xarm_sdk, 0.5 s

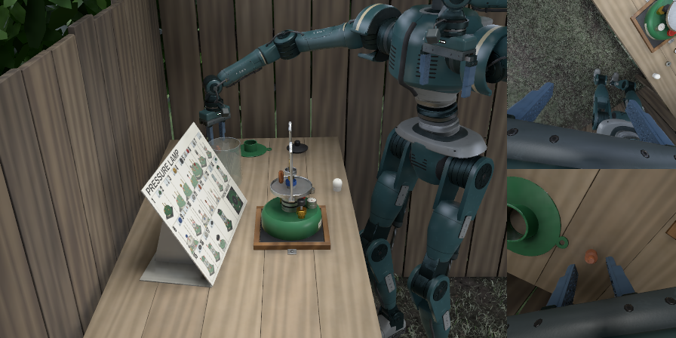R 462 -589 54, 0 -1 -100, 98 19 0, 43. L 314 273 449, 0 0 -100, 0 -100 0, 110. Base. Camera 1360 1083 881, -48 -76 -45, -83 55 -4
right.set_servo_cartesian([462.4, -589.4, 53.5, -179.9, 0.3, 100.7])
right.set_gripper_position(335)
left.set_servo_cartesian([314.2, 273.2, 448.6, 180.0, 0.0, 0.0])
left.set_gripper_position(850)
base.move(0.0, 0.0, 0.0)

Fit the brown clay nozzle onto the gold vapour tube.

right.set_servo_cartesian([462.1, -588.0, 16.6, -179.8, 0.2, 100.8])
right.set_gripper_position(242)
left.set_servo_cartesian([314.4, 273.0, 448.8, 180.0, 0.0, 0.0])
